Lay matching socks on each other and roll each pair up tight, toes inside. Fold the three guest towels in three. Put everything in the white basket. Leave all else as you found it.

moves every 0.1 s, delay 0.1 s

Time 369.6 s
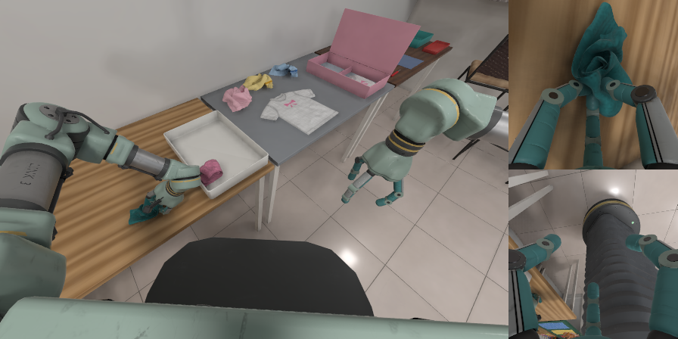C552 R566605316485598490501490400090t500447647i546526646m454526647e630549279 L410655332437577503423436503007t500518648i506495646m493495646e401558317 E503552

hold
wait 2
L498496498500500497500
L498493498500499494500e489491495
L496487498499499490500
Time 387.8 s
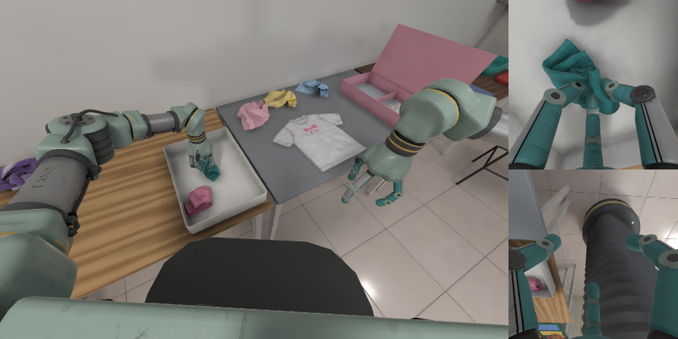C552 R565606314485598490501490400090t500447647i546526646m454526647e630550277 L445651372496600497418495443003t500516647i506497646m495497646e410566319 E503552

L486499498496502507500
L485500498496502507500
L484500497496502507500
L484500497496502507500
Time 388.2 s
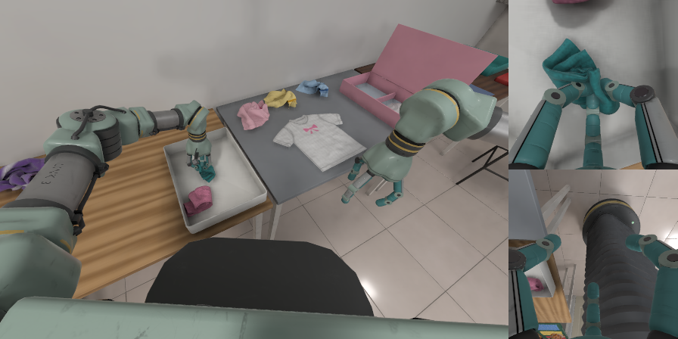C552 R565606314485598490501490400090t500447647i546526646m454526647e630550277 L442650372488599492418485445003t500516647i506497646m495497646e413565321 E503552

L484500497496502507500
L484500497496502506500
L484499496496502506500
L484499496497502505500
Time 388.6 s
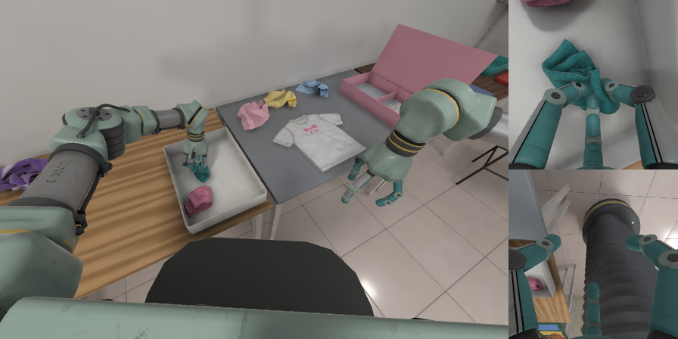C552 R565606314485598490501490400090t500447647i546526646m454526647e630550277 L437651371481597488418477448003t500516647i505497646m495497646e416564322 E503552

L485499496497502505500
L485500496498502504500
L485500495498501504500
L486500495498501503500
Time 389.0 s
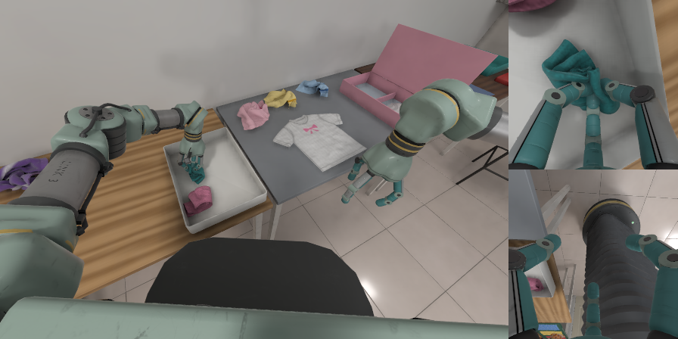C552 R565606314485598490501490400090t500447647i546526646m454526647e630550277 L432650370475596485418471451003t500516647i505497645m495497646e416564322 E503552

L487500495498501503500
L489500496498501503500
L491500496
L494499497499501502500
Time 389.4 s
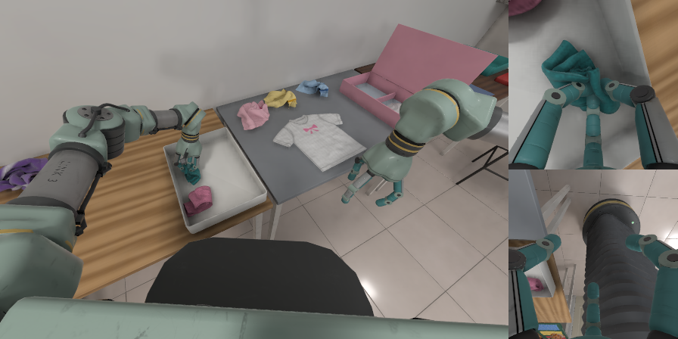C552 R565606314485598490501490400090t500447647i546526646m454526647e630550277 L428651369472595483418467452003t500516648i505498645m495497646e415564322 E503552

hold
hold
hold
Lt500503499i503497501m496498501
Lt500504499
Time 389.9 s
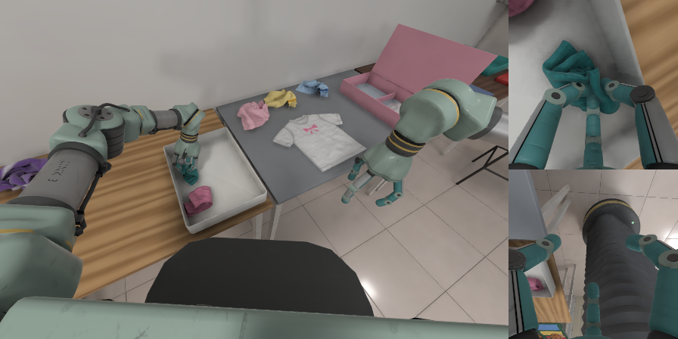C552 R565606314485598490501490400090t500447647i546526646m454526647e630550277 L427650369470594483419466453003t500516648i505498645m495497646e415563322 E503552

Lt500504499m497498501
Lt500504499i502498501
Lt500505499
Lt500505499
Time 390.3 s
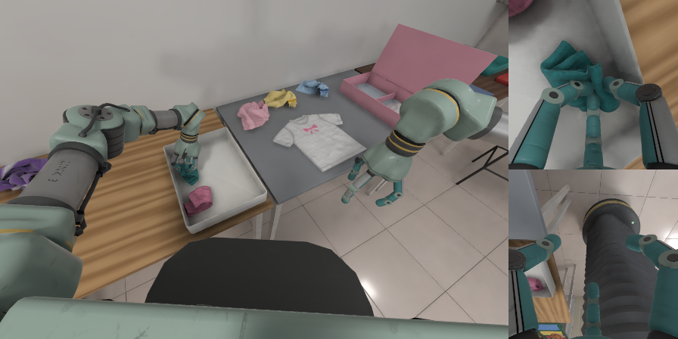C552 R565606314485598490501490400090t500447647i546526646m454526647e630550277 L427651369470594483419466453010t500522647i507496646m493496646e416563322 E503552

Lt500507500
Lt500508500
Lt500507501
hold
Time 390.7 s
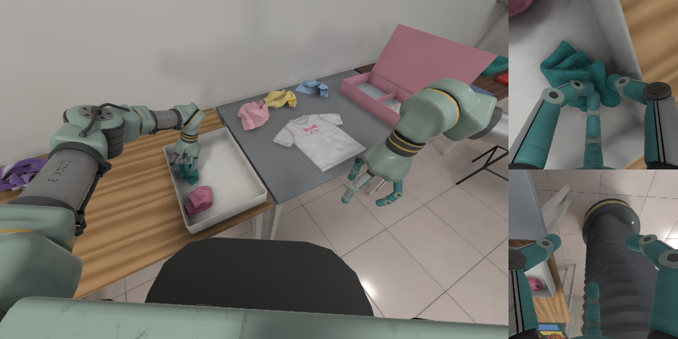C552 R565606314485598490501490400090t500447647i546526646m454526647e630550277 L427651369470594483419465453015t500529646i507496646m492496646e416563322 E503552

hold
Lt500501500
L500498498
L500496498
L500492499
L499488499
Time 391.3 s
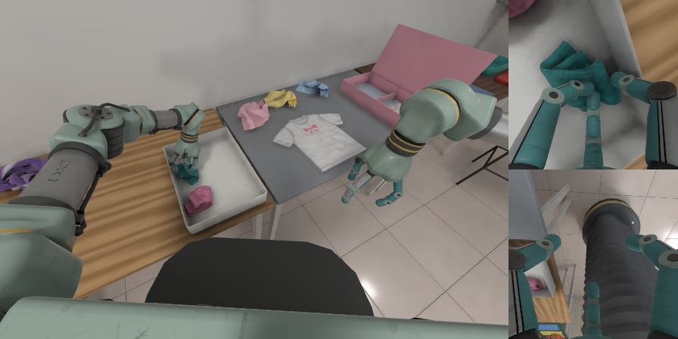C552 R565606314485598490501490400090t500447647i546526646m454526647e630550277 L427650368470594483419466453018t500534647i507496646m492496646e416563322 E503552

L499485499
L499482498500500499500
L500480498
L500480498501501498500
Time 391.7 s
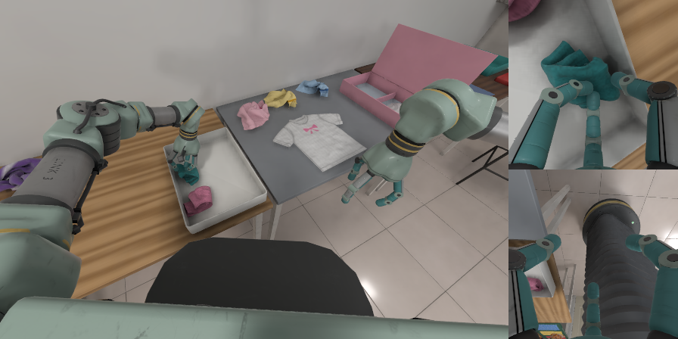C552 R565606314485598490501490400090t500447647i546526646m454526647e630550277 L427647368470594483419466453019t500534647i508495646m492495647e414561322 E503552

L501480498501502498500
L502480498501502498500
L503480497501502498500
L504480497501502498500
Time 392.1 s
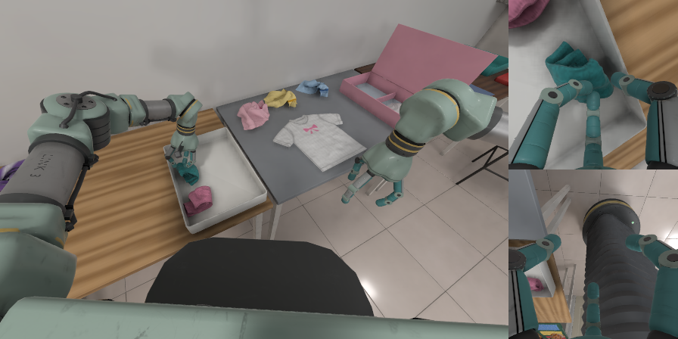C552 R565606314485598490501490400090t500447647i546526646m454526647e630550277 L427641368472595484417468454020t500534647i508495646m492495647e412556321 E503552

L505481497501502498500
L505482497501502498500
L505484497501502499500
L504487496501502499500
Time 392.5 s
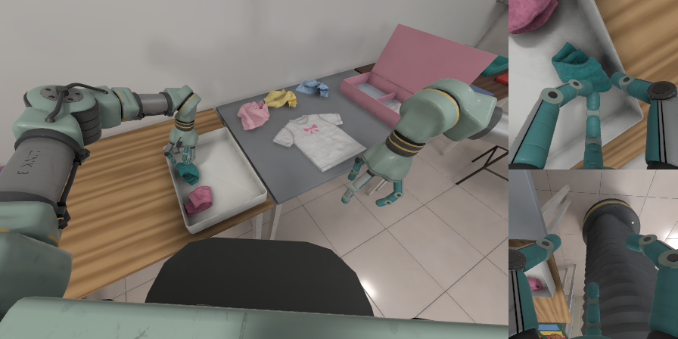C552 R565606314485598490501490400090t500447647i546526646m454526647e630550277 L429635368473595485416470456020t500534647i508495646m492495647e409552321 E503552

L503490497
hold
hold
hold
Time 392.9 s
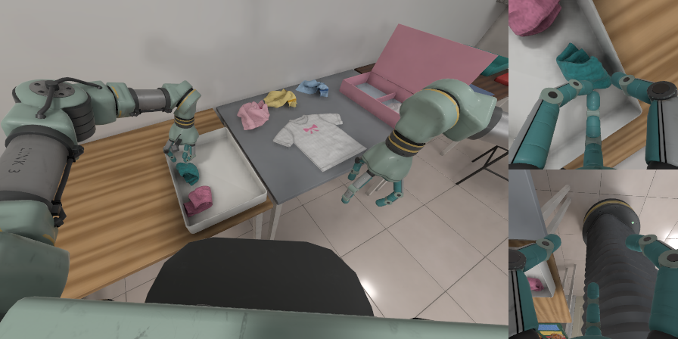C552 R565606314485598490501490400090t500447647i546526646m454526647e630550277 L430632367474596487415471457020t500534647i508495646m492495647e408550320 E503552

hold
hold
hold
L499499498
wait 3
L502499496
L506499494500501499500
L510499491501502499500
L513499489
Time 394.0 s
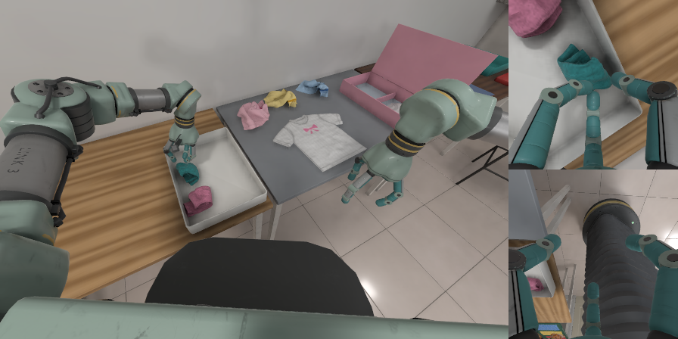C552 R565606314485598490501490400090t500447647i546526646m454526647e630550277 L431632367474596487415471457020t500534647i508495646m492495647e408550320 E503552

L516500487501503498500
L518501485501503498500
L520501484501504498500
L520502483501504498500
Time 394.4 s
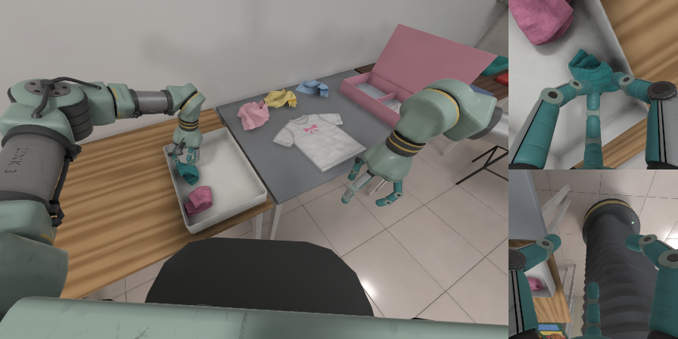C552 R565606314485598490501490400090t500447647i546526646m454526647e630550277 L435632364475596488413473459020t500534647i508495646m492495647e407550320 E503552

L520502483501504498500
L519503483501504498500
L518503483501504498500
L518503483
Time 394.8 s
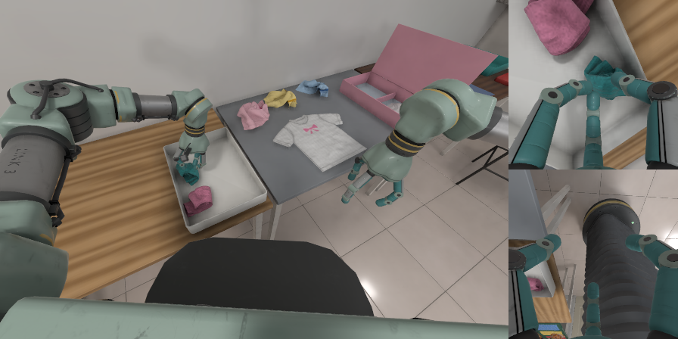C552 R565606314485598490501490400090t500447647i546526646m454526647e630550277 L442633359477597490411475463020t500534647i508495646m492495647e407550320 E503552

L518503483500503498500
L519504483500503498500
L519505483500503498500
L518505483500503499500
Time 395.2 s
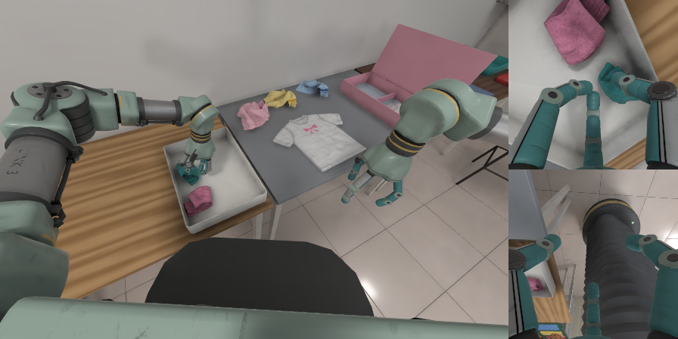C552 R565606314485598490501490400090t500447647i546526646m454526647e630550277 L448635354478597492409476466020t500534647i508495646m492495647e408551320 E503552

L518506483500503499500e510503504
L517507482501503499500
L517508482501503499500
L517507482501503499500
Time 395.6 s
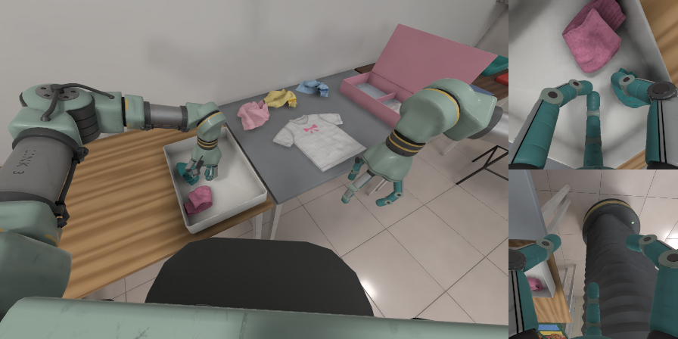C552 R565606314485598490501490400090t500447647i546526646m454526647e630550277 L454637349479597493408477469020t500534647i508495646m492495647e410552321 E503552

L516507483500503499500
L514507484500503499500
L512506487
L509505490500502499500
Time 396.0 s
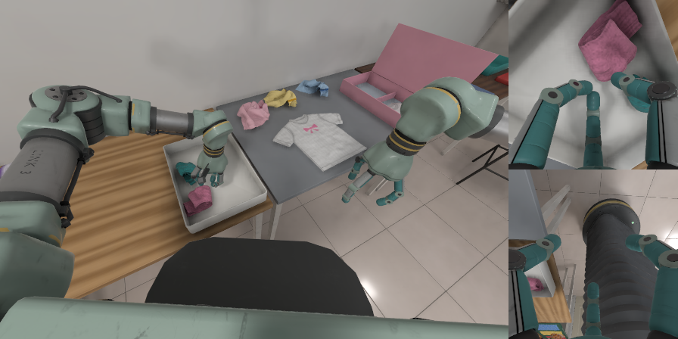C552 R573604315485598490502490400090t500447647i546526646m454526647e637548279 L466638344479598494407478471020t500534647i508495646m492495647e419552321 E503552

L505503493
hold
hold
hold
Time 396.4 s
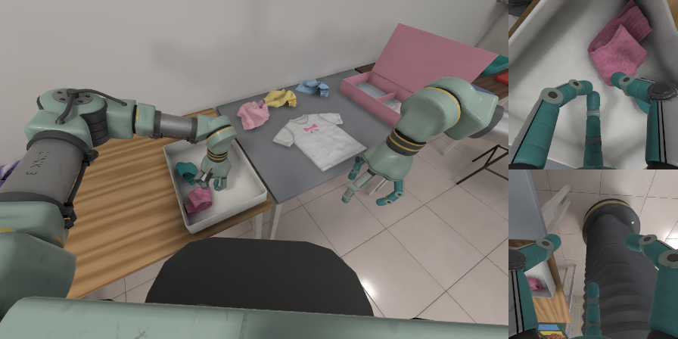C552 R573604315485598490502490400090t500447647i546526646m454526647e637548279 L468639342480598494406479472020t500534647i508495646m492495647e420554322 E503552

hold
Lt500512501i502499500m498499500
hold
Lt500512501
Lt500510500
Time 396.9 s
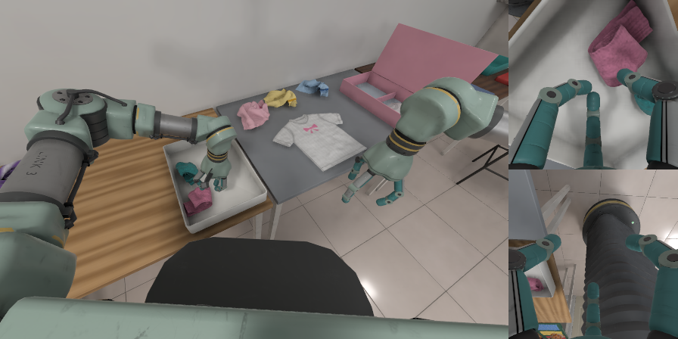C552 R573604315485598490502490400090t500447647i546526646m454526647e637548279 L468639342480598494406479473028t500544648i510494646m490495647e420554322 E503552

Lt500509499
Lt500508499
Lt500505499
hold
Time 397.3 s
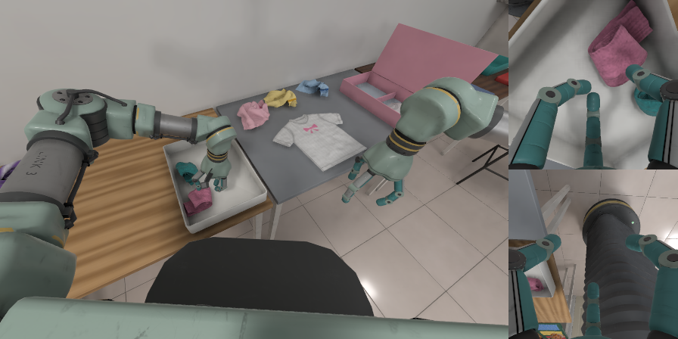C552 R573604315485598490502490400090t500447647i546526646m454526647e637548279 L468639342480598494406479472036t500554647i510494646m490494647e420554322 E503552

hold
L500500499t500501500
L500502499
L500505498500500499500
L499507498
L499508498
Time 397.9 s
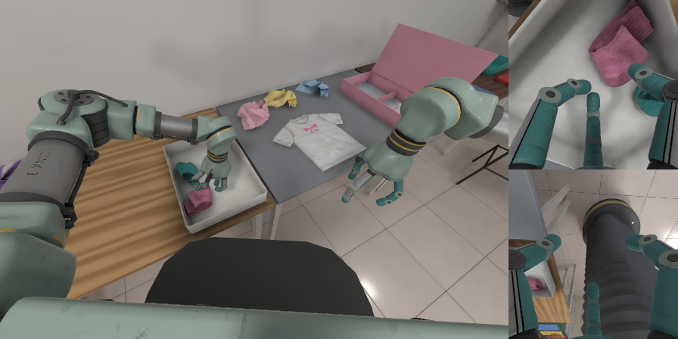C552 R573604315485598490502490400090t500447647i546526646m454526647e637548279 L469640342480598494406479473037t500556647i510494646m490494647e420554322 E503552

L499509499501500499500
L499510498
L500511498501500499500
L499511498
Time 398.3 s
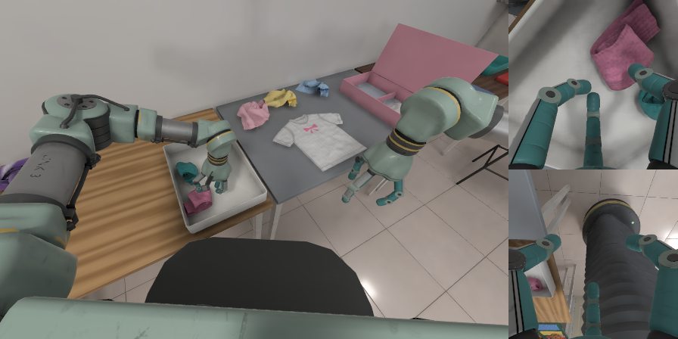C552 R573604315485598490502490400090t500447647i546526646m454526647e637548279 L469643342481598494406480472037t500556647i510494646m490494647e420557321 E503552

L499511498500501498500
L500511498
L500511498
L500511498
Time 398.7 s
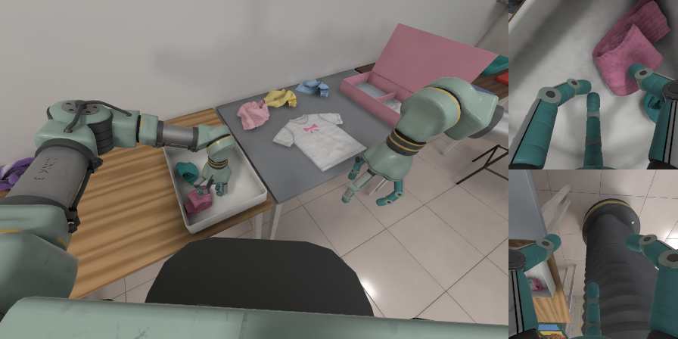C552 R573604315485598490502490400090t500447647i546526646m454526647e637548279 L469647341482598495406481473037t500556647i510494646m490494647e419559321 E503552

L499510498501500499500
L499510498
L499509498501500499500
L499507499
